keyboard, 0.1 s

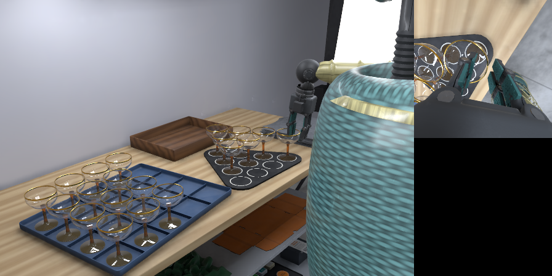R 316 517 1470, -11 99 8, 81 13 -57, 36. Camera 631, -1 34 94, 100 3 0

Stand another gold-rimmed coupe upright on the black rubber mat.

> r5
